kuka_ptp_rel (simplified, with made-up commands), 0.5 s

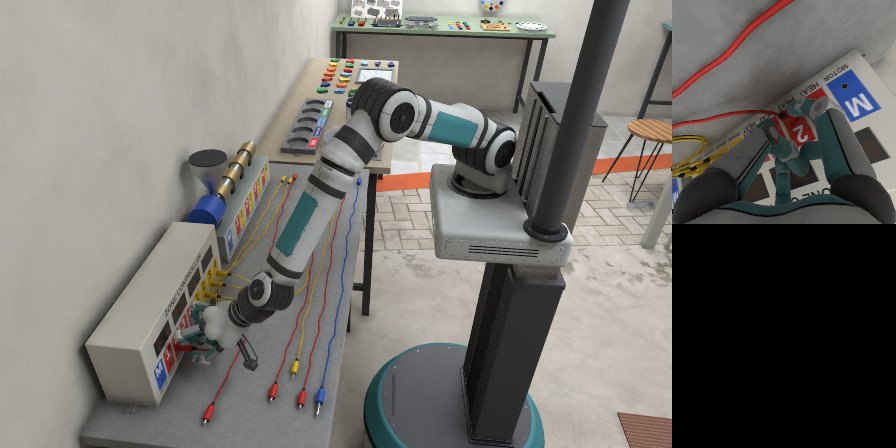R joints -42 57 87 88 -29 -54, 670 393 53, 71 -1 -70, 70 -1 71, 38, tips 0 28 100, 19 -6 147, 16 22 107, -17 21 107, -19 -6 146. Torso joints 736. Base. Camera 290 1096 872, 9 -82 -56, -99 -11 0

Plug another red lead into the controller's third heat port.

PTP_REL {A1 -0.72, A2 -8.98, A3 15.78, A4 -32.56, A5 3.70, A6 21.80}
GRIP(38.5)
